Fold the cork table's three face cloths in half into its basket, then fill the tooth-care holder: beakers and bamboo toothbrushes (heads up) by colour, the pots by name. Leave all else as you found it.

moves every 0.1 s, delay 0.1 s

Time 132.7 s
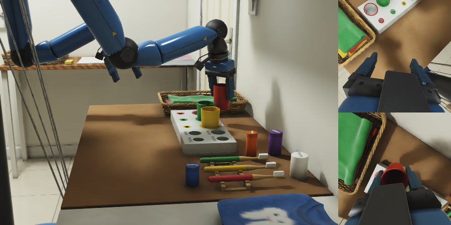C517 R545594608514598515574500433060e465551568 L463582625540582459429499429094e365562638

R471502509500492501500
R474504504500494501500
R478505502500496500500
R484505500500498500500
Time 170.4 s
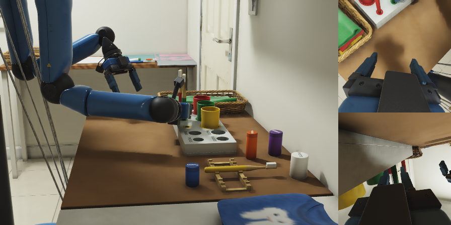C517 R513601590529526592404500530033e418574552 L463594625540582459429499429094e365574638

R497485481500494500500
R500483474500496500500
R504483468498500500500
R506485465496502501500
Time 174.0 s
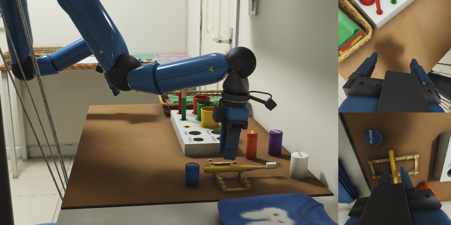C517 R537606495487599498484500599033e471559529 L463594625540582459429499429094e365574638

R500522498499503509500
R499518499499501506500
R499512500499500503500
R500506500
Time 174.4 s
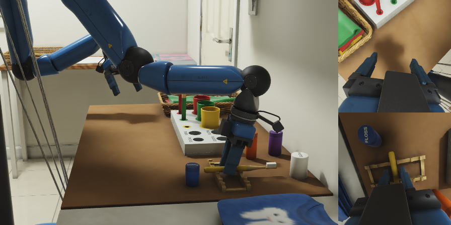C517 R537615493474597497488500599033e479553527 L463595625540582459429499429094e365574638

hold
hold
R500499500500500500492
hold
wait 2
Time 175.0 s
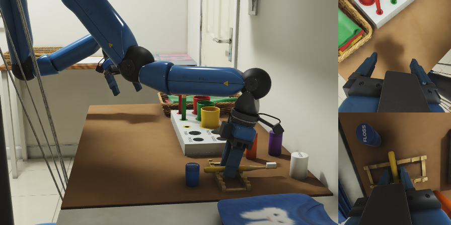C517 R537615493474597497488500599033e479553527 L463594625540582459429499429094e365574638

R499500500
R499500500500500500492
hold
R500500500500500500493
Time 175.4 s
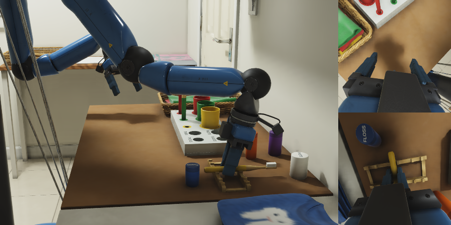C517 R537615493474597497488500599017e479553527 L463594625540582459429499429094e365574638

hold
R500499500500500500494
hold
R500500500500500500494
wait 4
R500494500500500499500
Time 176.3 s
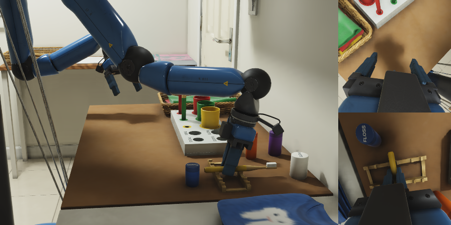C517 R537616493474597497488500599014e479553527 L463594625540582459429499429094e365574638

R500488500501500498500
R500482500501499496500
R500477501501499493500
R500477503502497490500
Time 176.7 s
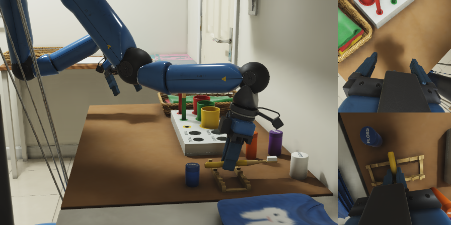C517 R537611493478597497488500599014e477554528 L463595625540582459429499429094e365574638

R499481504502494487500
R499485505503492486500
R499487506503492486500
R498489507504492486500
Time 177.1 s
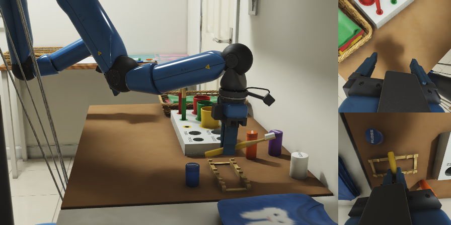C517 R537601496499600500478500598014e466562530 L463594625540582459429499429094e365574638

R498490507504491486500
R498491508504491487500
R498491509505492487500
R498491510506492487500
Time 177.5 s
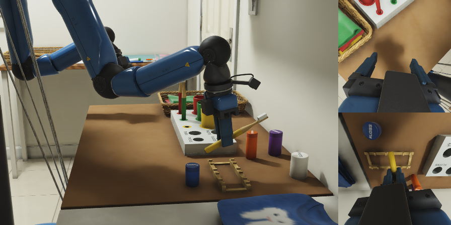C517 R536597499519598507466500594014e458566532 L463594625540582459429499429094e365574638

R496491510506492487500
R496491512506491487500
R496492513506491487500
R495492514507491487500
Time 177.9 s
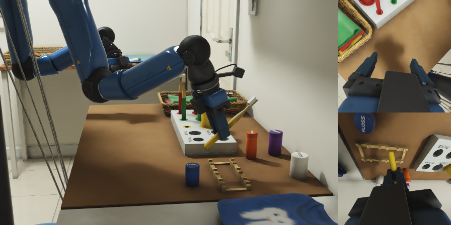C517 R535594503535592517455500589014e452568533 L463594625540582459429499429094e365574638

R494493514508491488500
R494494515508491489500
R495494516508491489500
R494496518508490489500
